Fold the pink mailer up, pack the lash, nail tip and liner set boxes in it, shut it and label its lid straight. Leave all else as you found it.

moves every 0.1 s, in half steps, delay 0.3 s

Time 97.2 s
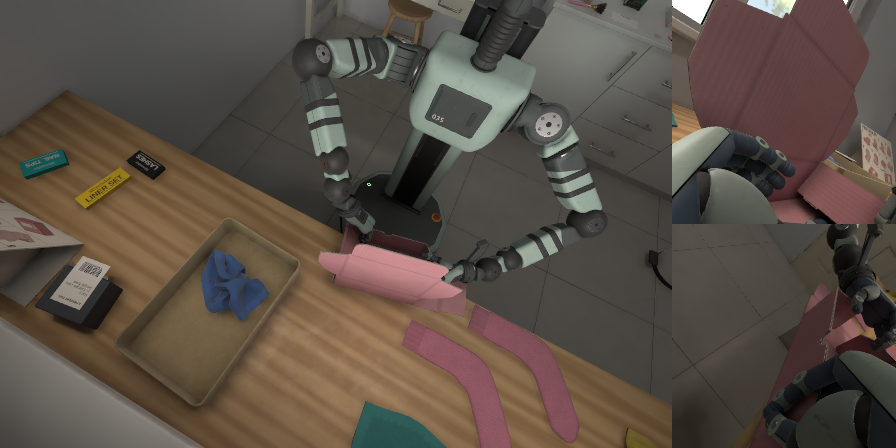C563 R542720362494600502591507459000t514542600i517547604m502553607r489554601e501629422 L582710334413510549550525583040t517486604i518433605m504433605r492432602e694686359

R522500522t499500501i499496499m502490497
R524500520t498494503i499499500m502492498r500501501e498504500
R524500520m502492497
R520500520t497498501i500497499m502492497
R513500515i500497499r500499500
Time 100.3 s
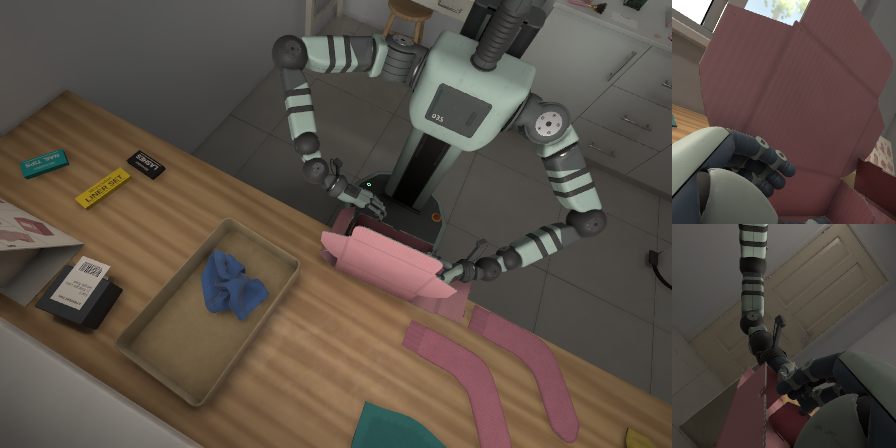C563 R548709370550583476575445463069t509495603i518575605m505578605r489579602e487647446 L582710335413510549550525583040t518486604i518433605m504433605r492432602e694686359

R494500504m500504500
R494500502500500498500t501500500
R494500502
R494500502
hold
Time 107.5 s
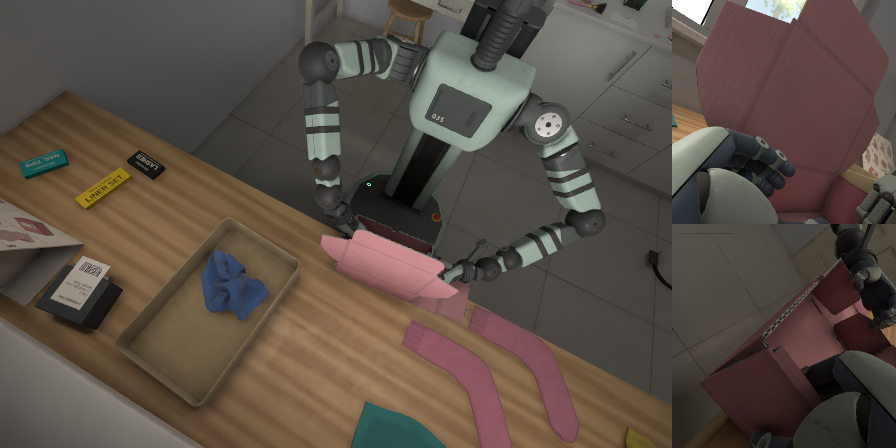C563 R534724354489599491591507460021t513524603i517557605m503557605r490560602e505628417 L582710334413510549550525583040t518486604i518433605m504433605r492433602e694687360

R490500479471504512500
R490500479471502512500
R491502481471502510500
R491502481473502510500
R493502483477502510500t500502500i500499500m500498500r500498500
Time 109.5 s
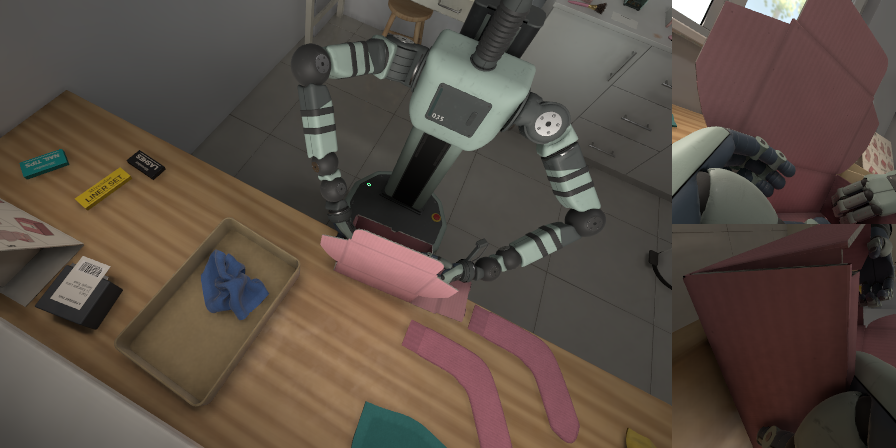C563 R529725343471581450588503453003t511531603i518546603m504547603r490548602e501634420 L582710335413510549550525583040t518486604i518433605m504433605r492432602e694687360

Rt506530484i500488495m500496499
Rt506529486i500490496
Rt506527487i498491496m500497499
Rt506525489i499492497m500498499r501497499
Rt506523490i499493497
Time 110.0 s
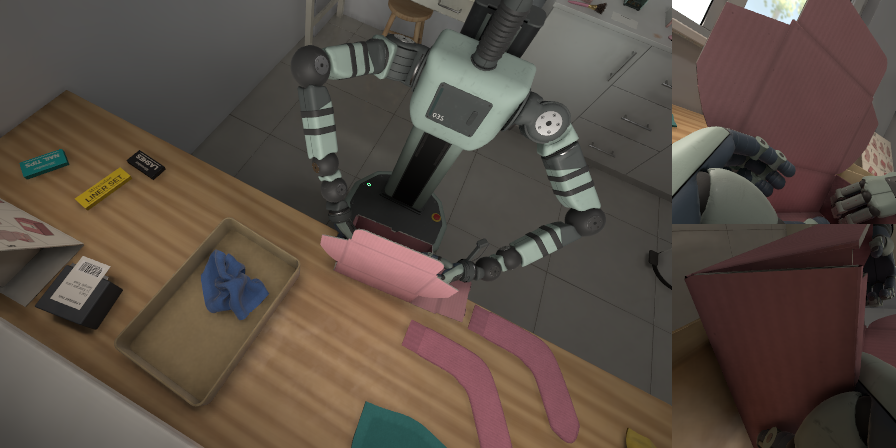C563 R529726343471581450588503453004t510530603i518545603m504547603r489548602e500635420 L582710335413510549550525583040t517485604i518433605m504433605r492432602e694687360

Rt506522491i500494498m500499500
Rt504516494i500496498r500498499
R498526498502498500500t501505499i500499500m500499500r500499500
R496520498502496500500t501500500i500501500m500500499r500501500 L500518498
R492514497t501500500m500501500 L498504500
R490508497500498502500t501500500i500501500m500502500r500502500 L500490500r499500500
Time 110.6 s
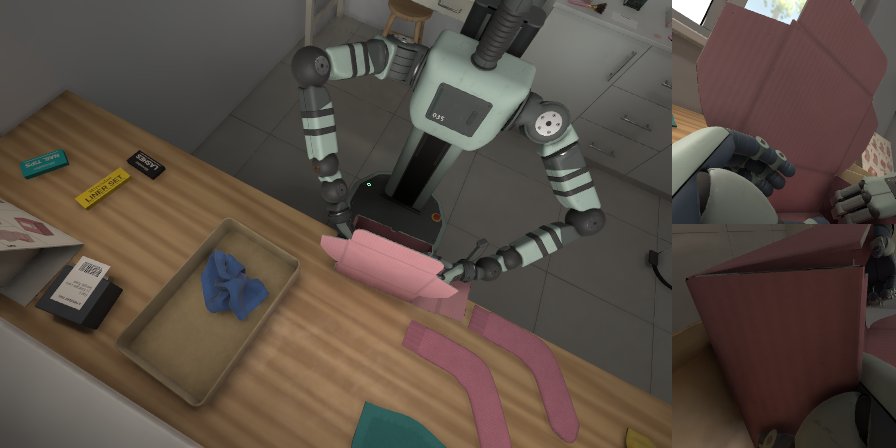C563 R530726343471582450589503454005t509528603i517545603m504547603r489547601e501635420 L582710335413510549550525583040t517485604i518433605m504433605r492432602e694687360

R488502497498498502500i500501500r500502500 L510478497498500494500t497505500i500498500m500498500r499498500
R488494499498498502500t500498499i500503500m500504500r500504500 L523470492493500489500t499507500i500495500m500494500r499495500
R493482507t501492500i500510501m500508501r500509500 L541466487486500481500t500508500i500493500m500493500r499493500
R499470514500498500500t502487501i500517502m500512502r500513500 L555470484480500474500
R503464518502500498500t503486501i500518502m500514502r500514501 L560472483476500472500
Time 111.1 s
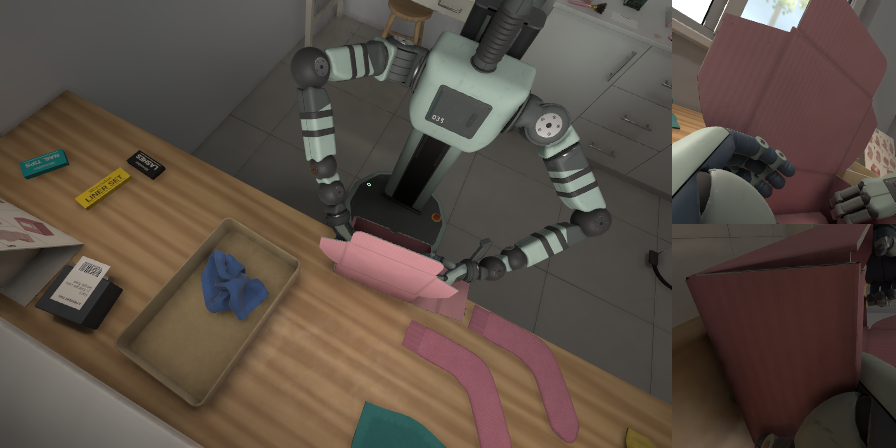C563 R528726342472583451590504456010t510526603i517548603m504549603r489550602e501634421 L585707333414515549551524583046t513490604i518431605m504431605r491430602e698682359

R503462516506502495500t502490501m500512501r500511500 L556476482476502474500
R505462512515502489500i501505500r500507500 L553482484474504478500
R505462510526504482500 L551492490471506482500
R505464510530506480500 L551500494469508485500
R505464510530506480500 L550504496465512489500
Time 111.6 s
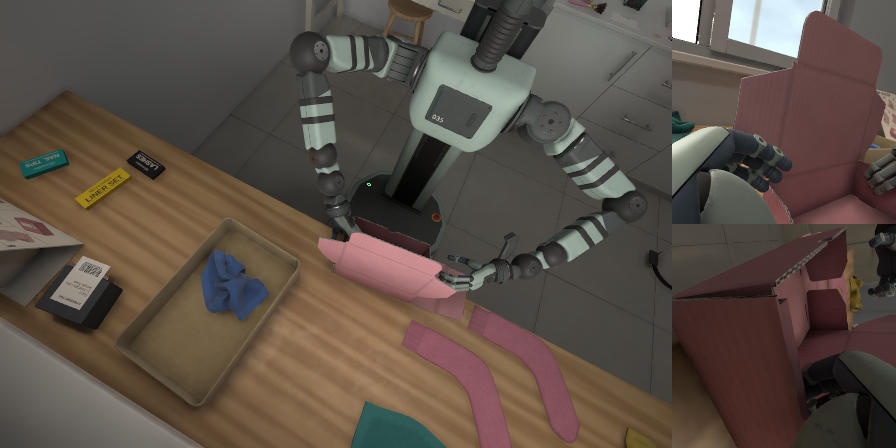C563 R528717345476586455589502455043t512511604i517567605m504566605r489567602e500626425 L600701328421544543557528577057t513496604i518426605m504426605r490425602e708666363

R507462511530506478500 L550510500465514491500
R513464507532508479500t500499500i500502500m499502500r500502500 L546512502464512493500
R526470498530510482500t500495500i500506500m499506500r500505500 L544512504464512493500
R541480489527512486500t500492500i500508500m500508500r500508500 L546512504464514493500
R552494482523516490500 L548514502464514493500
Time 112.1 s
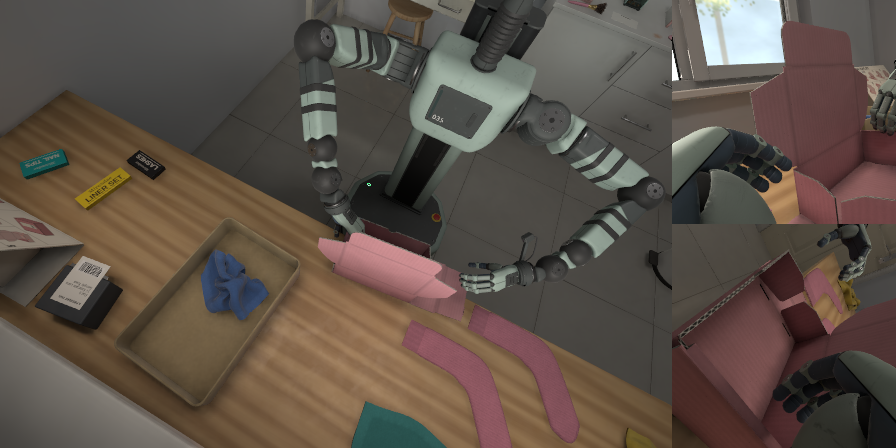C563 R531707348492598483587498450045t512511604i518567605m504567605r489568602e503621425 L613703327430564532567544559057t513496604i518426605m504426605r490425602e714660368

R556508476516520495500 L548516504464512495500
R548532478510522499500e519526459 L546520508464508497500
R536556481504520500500 L545526510466506499500
R517576491 L541532513469502506500
R504580498 L539538515471498510500
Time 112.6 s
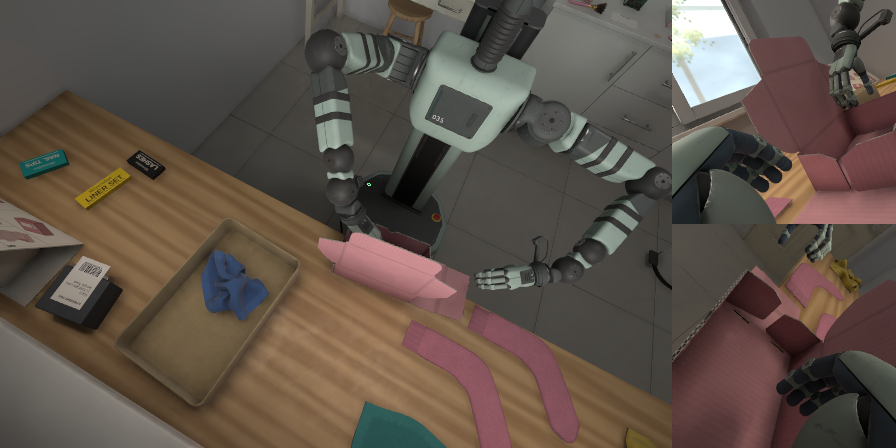C563 R544708344499600502577502437060t512503604i518575605m504575605r489576602e509623416 L626708327436575516575557535057t513496604i518426605m504426605r490425602e718656374

R500568502 L541546519469494514500
R500548504 L541552519469492516500
R500534504 L533556517474492518500
R500526502 L521560512480492518500
R498516502 L506566504484494519500
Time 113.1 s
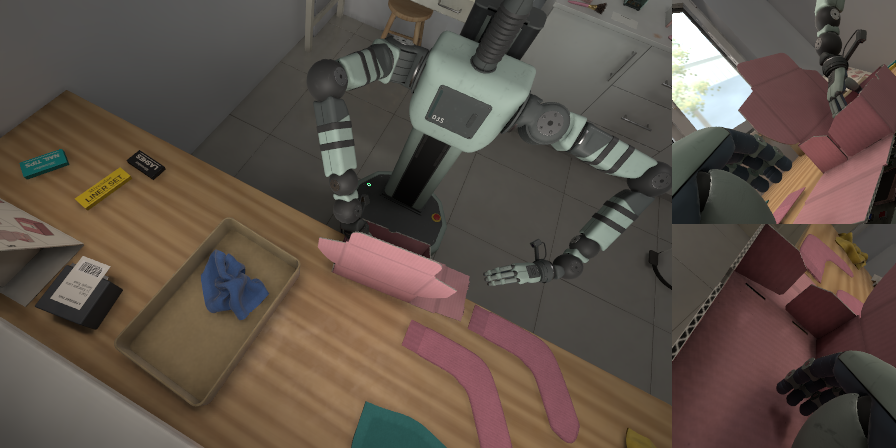C563 R547726342499600502574503433060t512503604i518575605m504575605r489576602e510634409 L637719329429570493568571518057t513496604i518426605m504426605r490425602e719657376

R496516504502502502500m499503501 L494570496491496517500e457600480
Ri499502501 L487572491495496518500
L483570491497494516500
Rm499504502 L471550492497496512500
Ri499503500 L462530493497498508500
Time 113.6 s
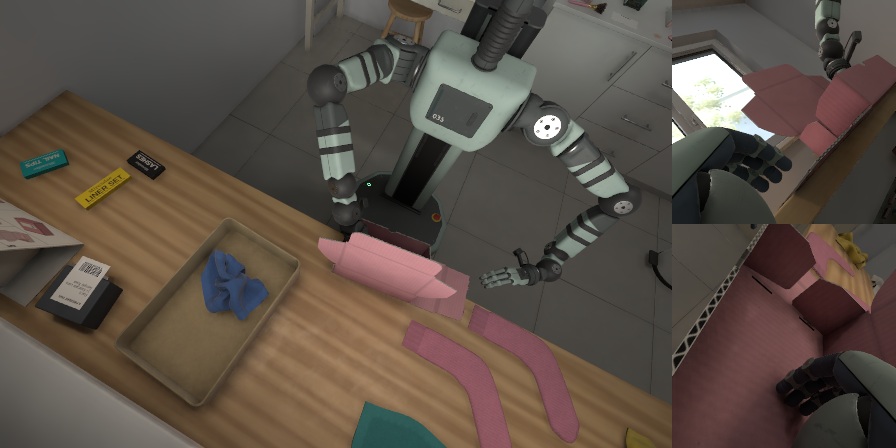C563 R547728342500600500574501433059t512503604i518574605m504573604r489576602e510635408 L639737329419555481554583512057t513496604i518426605m504426605r490425602e709680370

Rm500504501 L454512492
L454502492
Ri499504499 L470498496
Rm499505501
Ri498504500
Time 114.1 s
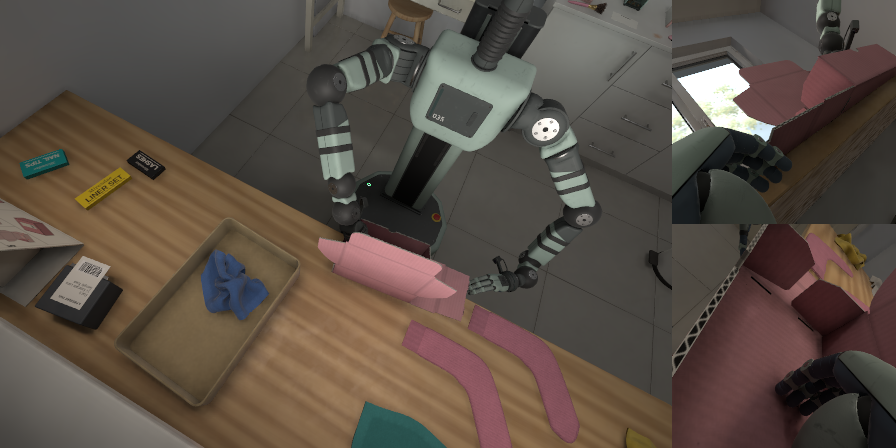C563 R547727342500600500574500433059t512503604i518574606m503574605r489576602e510635409 L629744327416549479548587511057t513496604i518426605m504426605r490425602e700693370

Rm499505502
Rt501501500i499502500m499506502 L498496500
L498480502500498500500
Rm499506502 L498466502
Rm499507502 L496458502500498498500
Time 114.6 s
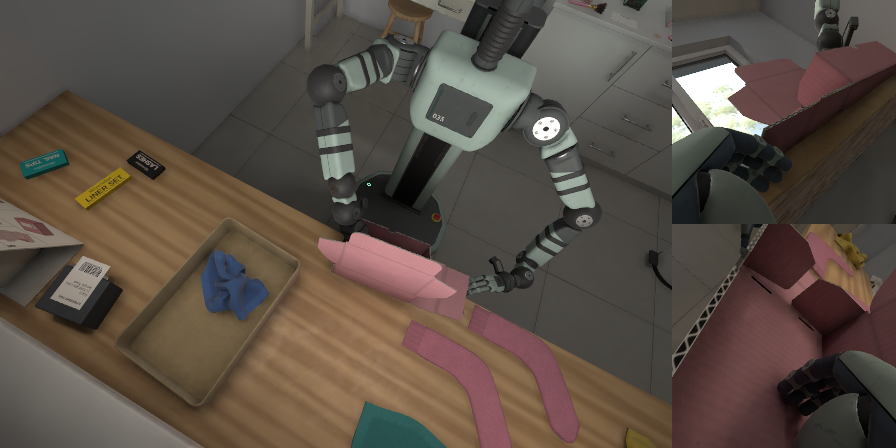C563 R547728342500600500574500433061t512502604i517577606m504574605r489576602e510635409 L628744327416550479548587511057t513496604i518426605m504426605r490425602e700692369

Ri501498500 L496454502500502496500
Rm498508502 L496450500503510492500m500499500
L494450498503518490500
Rm498509502 L490450497501524490500
Ri500499500 L486450499501526490500
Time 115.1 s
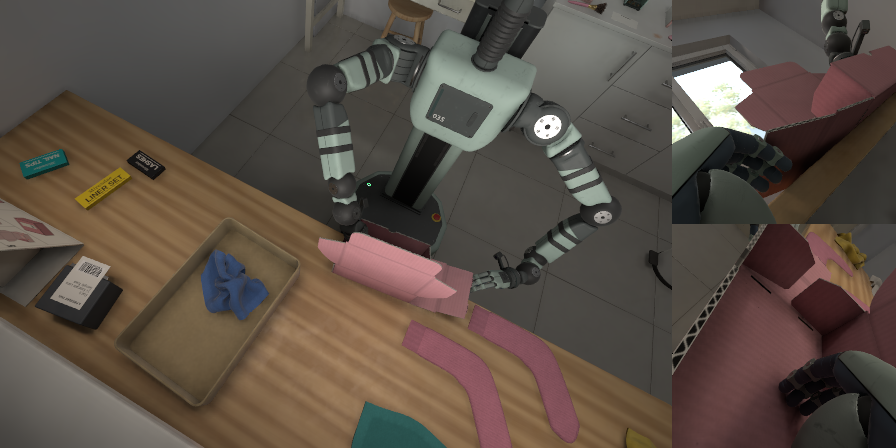C563 R547728342499600500574500433060t513503604i517577605m504574605r489576602e510635409 L627733327417552481551585511057t513496604i518426605m504426605r490425602e706680367

L484450499501528490500
Rm498510502 L480450498501530490500m500498500
L474452500501532492500
L470456502500532494500
Rm498511502 L466460501498534494500e482494478
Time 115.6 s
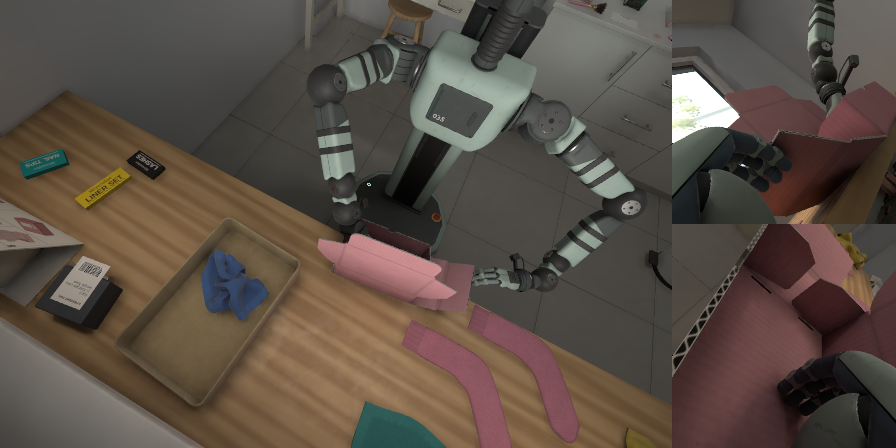C563 R547728342499600500574500433060t513503604i517576605m504574605r489576602e510635409 L624720328420560501560580498057t513496604i518426605m504426605r490425602e709668365

L464462503498532494500
L461466505498530496500
Rm497512502 L457468505498528496500m499498500
L455472506498526494500
L453476510498522494500
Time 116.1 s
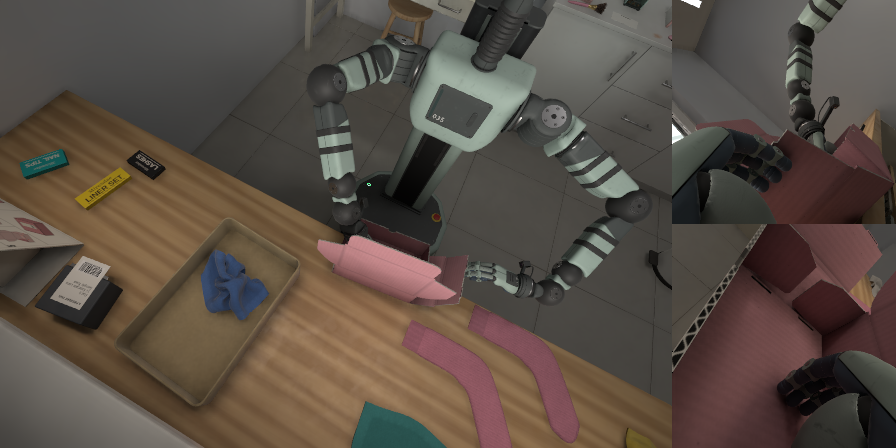C563 R547727342499600500574500433060t513503604i517576605m504575605r489576602e510635409 L615710329427564523560577479057t513496604i518426605m503425605r490425602e704665359

L453478512498518494500m500499500
Rm498512502 L451482510497512492500
L451486510497506492500
Rm497513502 L449492512496500494500
L449498512495496492500
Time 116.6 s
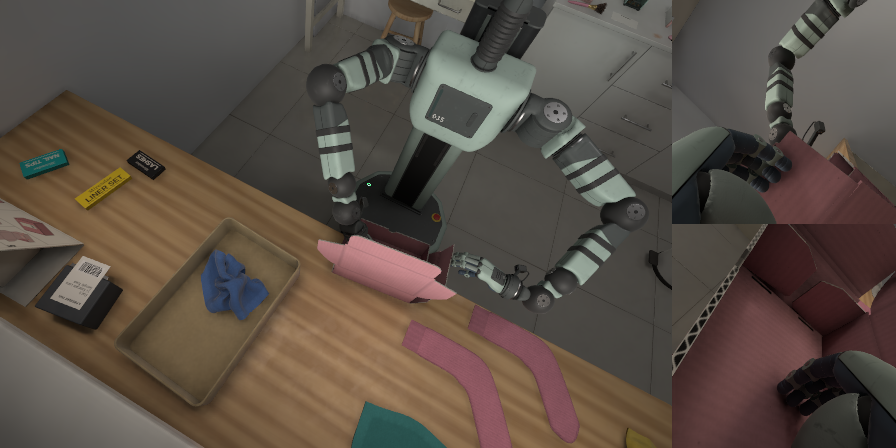C563 R547727342500600500574500433060t513503604i517576605m503575605r489576602e510635409 L604704332436568535560573467058t513496604i518426605m503425605r490425602e695661351

L455502510495494490500
L473502506
hold
Rm497513501 Lm500499500
hold
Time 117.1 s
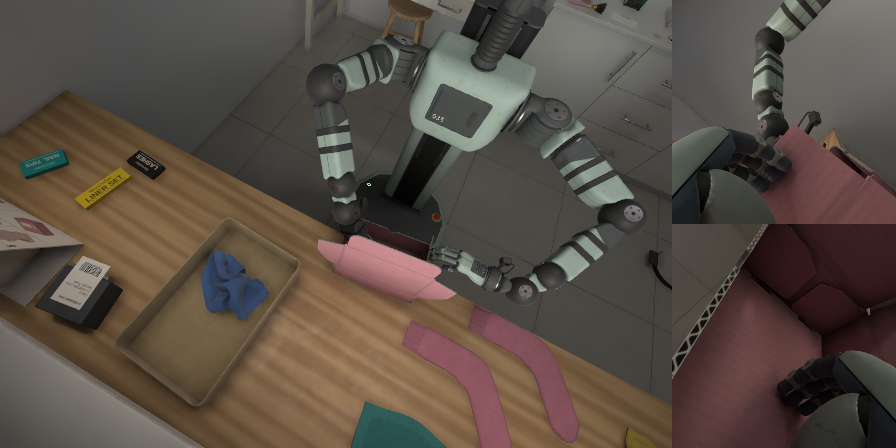C563 R547727342500600500574500433060t513503604i517576605m503575606r489576602e510635409 L593703335440574531565567465058t513496604i518426605m503425605r490425602e690659348

Rm498514500
hold
L498502500
Lm500500501
L498502500
Rm497514501
L498502500
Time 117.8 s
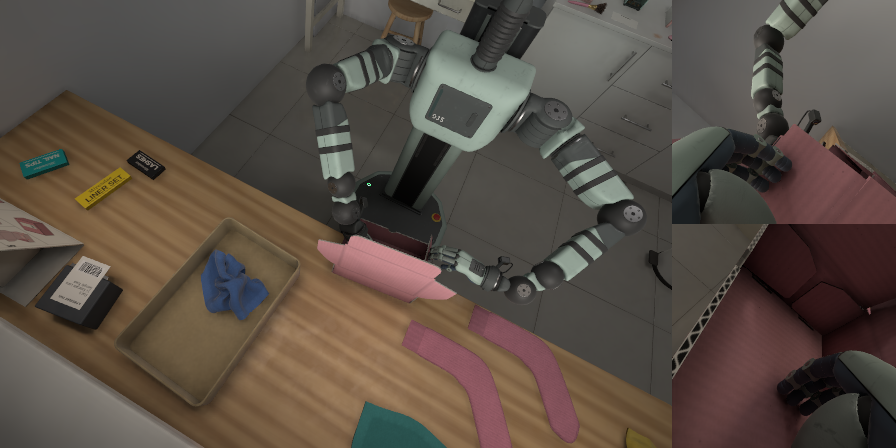C563 R547727342500600500574500433060t513503604i517576605m504576605r489576602e510635409 L593703335440574531565568465058t513496604i518426605m503425605r490425602e690659348

hold
L486506503498498496500
L467514507495494490500
L459524509493490485500m500499500
L461530507491492481500e475500488
L469538506490494477500
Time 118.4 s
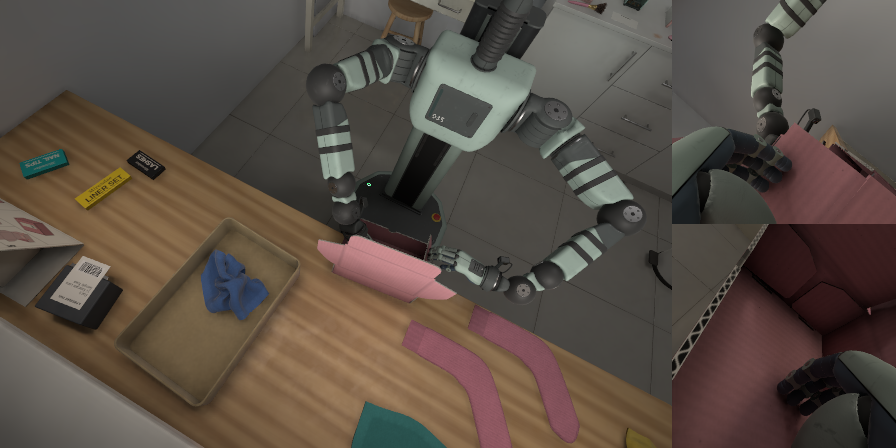C563 R547727342499600500574500433060t513503604i517576605m503576605r489576602e510635409 L591704335441575530567566466057t513496604i518426605m504426606r490425602e688659347

Rm498512501 L474542504490494477500t500498500i500501500r500501500
L484542503488494473500t500495500i500504500m500504500r500504500
Rm498511501 L492538501486498469500i500505500r500505500
Rm499510501 L498534500487500467500t500497500i500501500m499500500r500506500
L502528498488500469500t500493500i500503500m499500500
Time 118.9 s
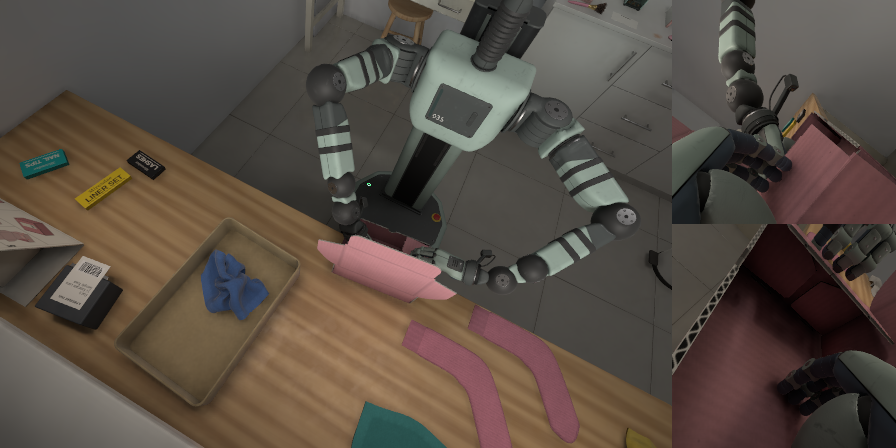C563 R547727342500600500574500433061t513503604i517576605m503578605r489576602e510635409 L583714336454587519580550465057t513495604i518426605m504425605r490425602e681657343

Rm499509501 L502522498488498471500t500491500i500505500m500502500
L500516500488500471500
Rm499508501 L500512500488500473500t500494500i500506500m500504500
L502510500490500477500t500495500i500506500m500503500r500501500
Rm499507501 L502510500491500481500m500503500
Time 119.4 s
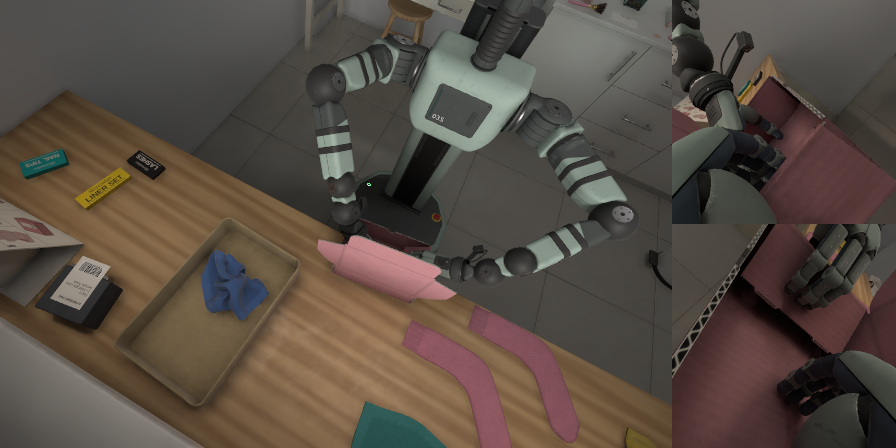C563 R547727342500600500574500433061t513503604i517576605m503578605r489576602e510635409 L583721336480598508590521462044t513486604i518430605m503428605r490431602e673650341

L502508500493500483500t500496499i500505500m500503499
Rm499506501 L502506500495500486500t500496499i500505500m500504499e480496496
Rm499506502 L504504498495500488500t500495499r500501500
L506504498497500490500i500505499m500503500
Rm499505502 L506502498497500492500t500495499i500505499m500503500
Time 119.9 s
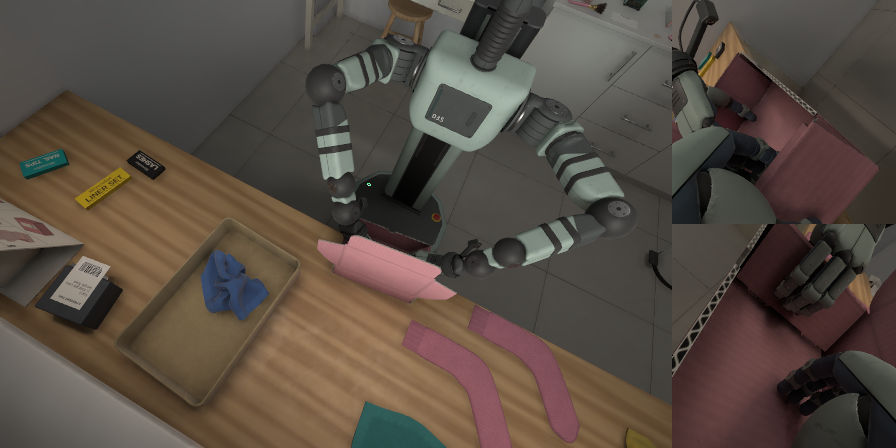C563 R547727342500600500574500433061t513503604i517576605m503578605r489576602e510635409 L584723336499600500592501461034t513481604i518436605m503433605r490432602e666646339

R500516506 L506500496t500495499i500506499r500501500
L506498496t500495499m500502500
Rm499505502 L508496497t500495499i499507499m500502500r500501500
Rm499504502 L508496497t500495499i499509499m500503500r500501500
L508496497t501494499m500504500r500502500
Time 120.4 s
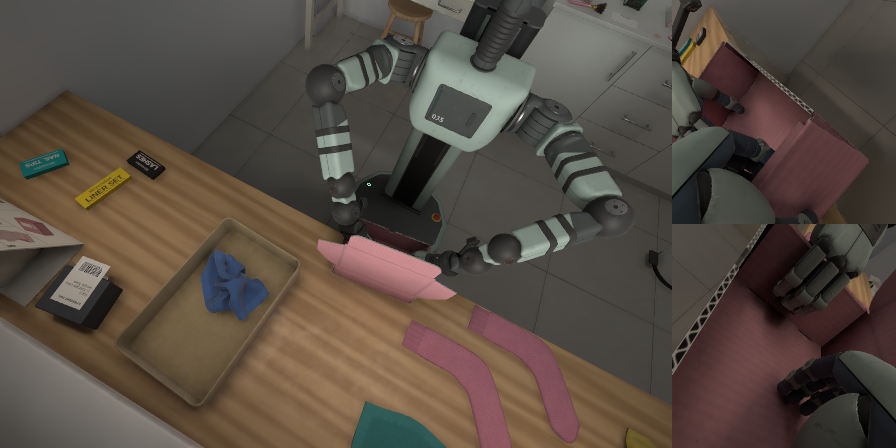C563 R547727342500600499574500433061t513503604i517576605m503577605r489576602e510635409 L586724335506600497592493461025t513475603i518438605m503437605r490433602e665645339

Rm499501501 L508494497t501493498i500510498m500504499
L506494498t501492498i500512498m500505499r500502500
Rm499499501 Lt501491497i500513497m500506498r500502500
Rm499497501 Lt501490497i500513497r500502500
Rm499496502 Lt502489497i500514497m500506499r500502500
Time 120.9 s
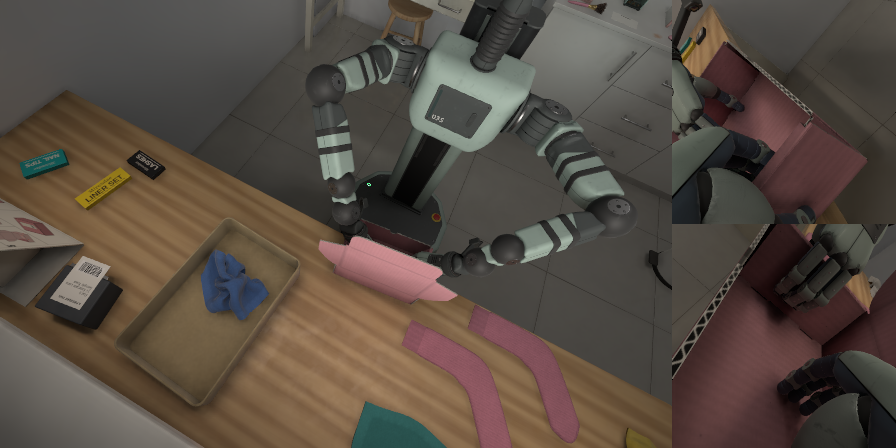C563 R547727341500600499574500433063t513503604i517576605m503581605r489576602e510635409 L587723334506600497592493461022t513473603i517438605m503438605r490435602e666644340

Rm499495502 Lt502487496r500502500
Rm499494502 L502494500t502486495i500515496m500507498r500503500
Rm499493501 L502492500t502485495i500517496m501508498
Rm499492501 L502490500t502484494r500503500
Rm499491501 L502488502t502483493i499518495m501509497r500503499
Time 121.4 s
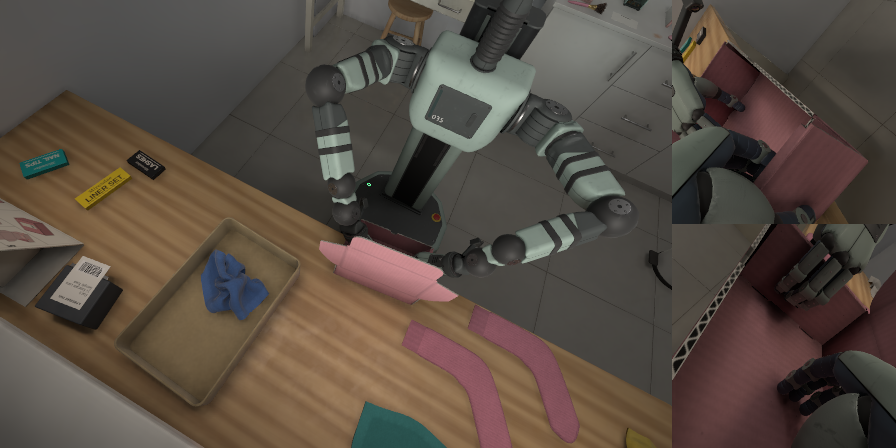C563 R547727341500600499574500433063t513503604i517576605m503581605r489576602e510635409 L588723334506600497592493461020t513472603i518439605m503439605r490438602e666644340

Rm499491501 Lt502482492i499519494m500509497r500503499
Rm499491501 Lt502481492i499519494m500509497r500503499
Rm499490501 Lt502481492i499518494
Lt502481492i499518494m500507498r500502500
Lt502481491i499518494m500507498
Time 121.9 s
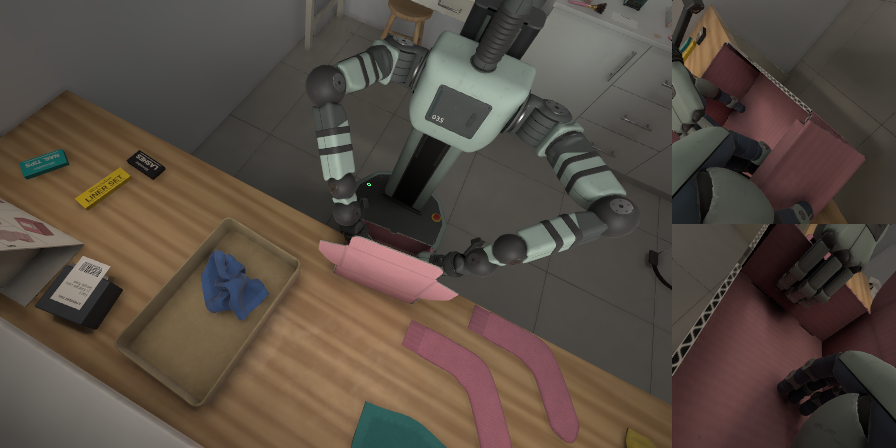C563 R548727341500600499575499433062t513503604i517576605m503578605r489576602e510635409 L588723334506600497592493461012t513468602i518443605m504443604r490442601e666644340

Rm499493501 Lt502483492i500517494r500502500
Lt502481490i500518493m500506498r500502500
Lt503479489i499519492m500507498r500502500
Rm500494502 Lr500502500
L498496500t501489495i499509497m500503499r500501500
L500500500t501500500i503500500m500500499r500499500
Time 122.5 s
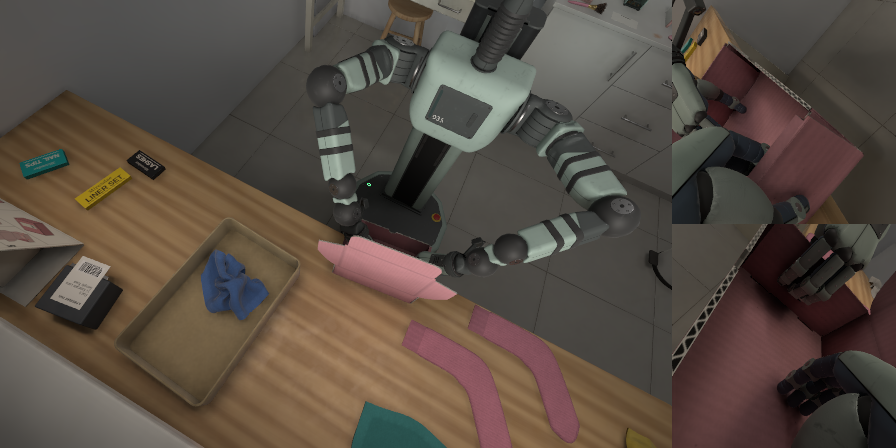C563 R548727341500600499574500433060t513503604i517576605m502575605r489576602e510635409 L588722334506600497592493461004t514465602i518448605m503448604r490446601e667643340

L500504500500498500500t501501500i503499500m500499500r500498500
Rm501495501 L500506500i501499500m500499500r500497500
L500508500498498500500t500501500i501499500m500499500r500497500
Rm501496501 L498510498494498502500t500501500i501499500m500498500r500497500
Rm501496501 L497506492486498505500t500507500i501495500m501494500r500494500
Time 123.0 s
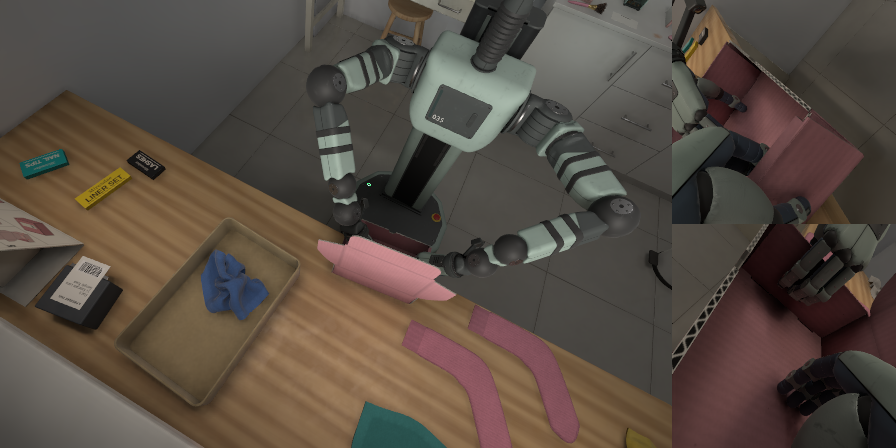C563 R547727341500600499574500433060t513503604i517576605m502575606r489576602e510635409 L588723334506600497592494462008t513466602i518446605m503446604r490445601e666644340

L495502484477498508500t500514501i500492500m500492501r500494501
L494500479473496510500t499513502i500494500
Rm501497501 L492500479471496512500i499498500m500497501
L491498481471498512500m500500501r500501500
L491498481471498512500m500502500
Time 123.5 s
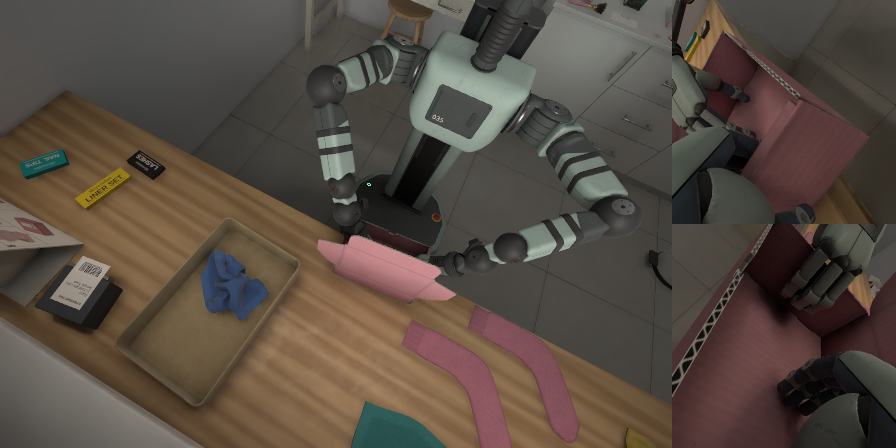C563 R547727341500600499574500433060t513503604i517576605m503575605r489576602e510635409 L587724330500598482593493465026t513477603i519439605m503439605r490438602e669644340

L492500479471496512500t500501500
Rm501497501 L491500481473496510500m500501500
L493500481473498510500e510520501
L493500481473498510500i500499500
Rm501497501 L495502488481498509500t500497500i500503500m500503500r499503500
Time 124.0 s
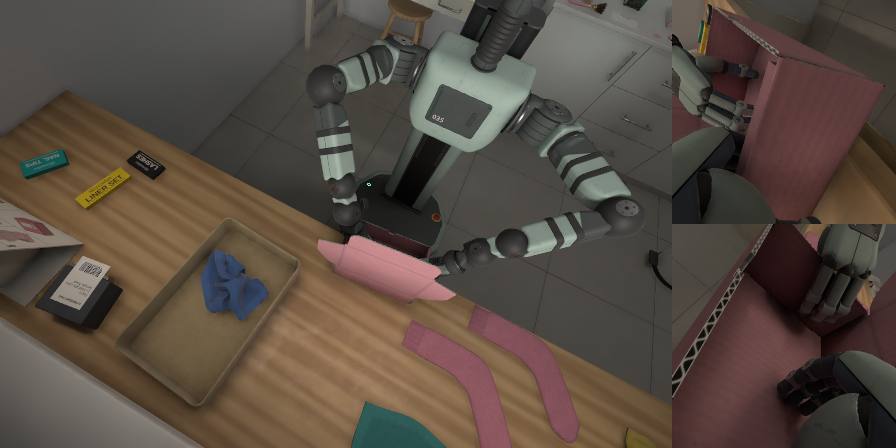C563 R547727341499600499574500433060t513503604i517576605m503575605r489576602e510635409 L584724323491590457595495469029t512481604i518440605m503440605r490438602e673646341

L495500494490500505500t500493500i500506500m500507500r499507500
L496500498t500490500i500510500m500510500r500510500
L498502500498500500500t500496500i500502500m500501500r500506500
Lt502485495i500507498m500504498r501502499
L500504498t504473486i499514493m500507495r501505498
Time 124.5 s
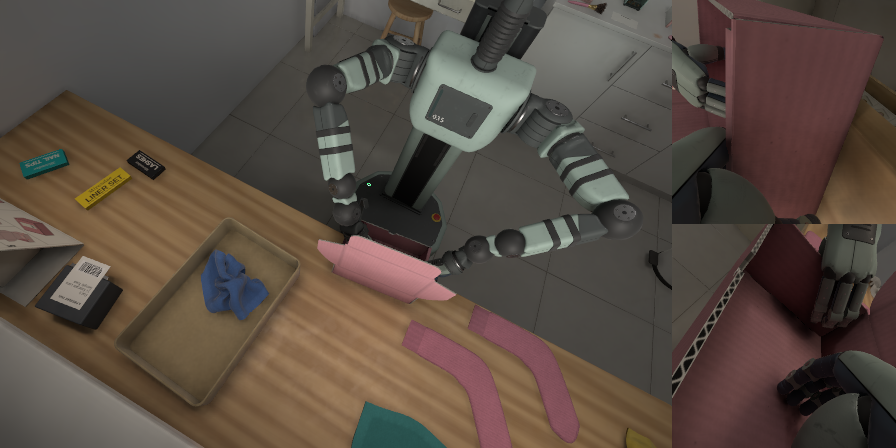C563 R547727341499600499574500433060t513503604i517576605m504575605r489576602e510635409 L582724320486582445595496470019t513476604i518444605m503444606r489444602e674649341

Lt505465479i499520491m501511495r501506498
L502504500t504474483r500505499
Rm500497502 L500506500t504473483i499521491m501512496r500505499
L500510500t504473483
L502518500t504472482i499522491m500513496
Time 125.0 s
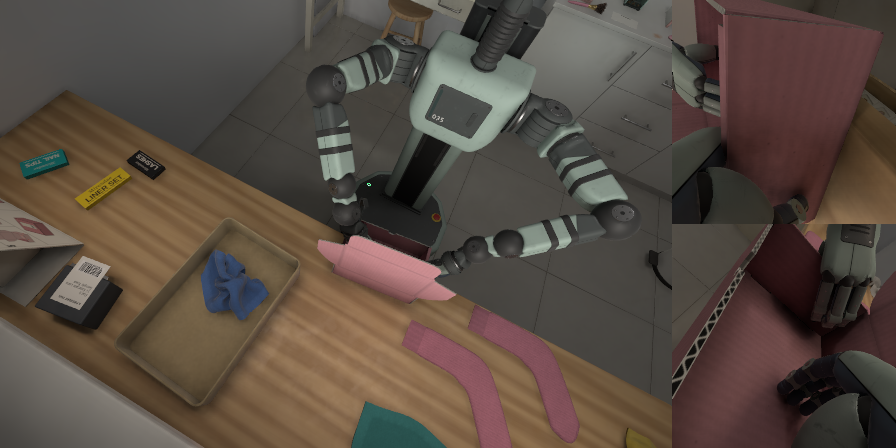C563 R547728341499600499574500433060t513503604i517576605m504576605r489576602e510635409 L582724320486582444595496470004t514464601i517448604m504447604r490446601e674650341

L502526498i497520491m500512495r500505498
L504534498t505470481
L504540496
Rm502496501 L504542496
hold
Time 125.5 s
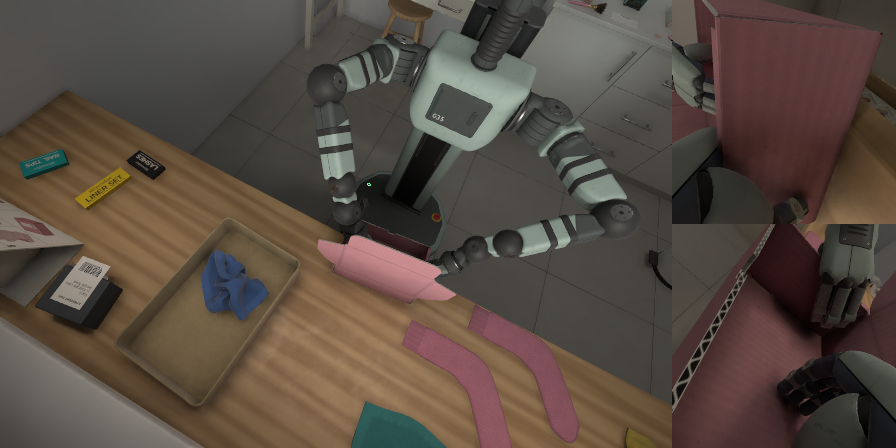C563 R547727342499600499574500433061t513503604i517576605m502577606r489576602e510636408 L582725320484581444595498470003t512465601i515450604m504449604r489448601e674651341

hold
hold
Rm502495500 L504532496
R498514506t500502500i500497500m502496500r500498500 L502524496
R497498508t500506500i500494500m501494500r500494500 L500518498500502496500
R495476508506496502500m501491500 L500512498
